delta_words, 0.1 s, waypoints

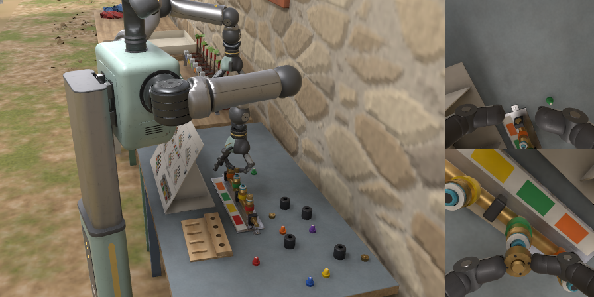R 51 893 1576, -3 100 0, -86 -3 51, 19, tips 0 -20 129, 23 80 145, 0 16 130, -23 83 143. L 38 697 1937, 1 100 0, 99 -1 -16, 24, tips 0 22 129, 23 -102 129, 0 -20 130, -23 -102 129. Base. Camera 1006, 0 45 89, 100 0 0

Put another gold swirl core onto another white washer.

R down 12 tipaway 0 close 14t500504498i500500500m500492497r500500500 L right 0 tipaway 0 close 1t500500499i500500500m500500500r500500500 B499500500
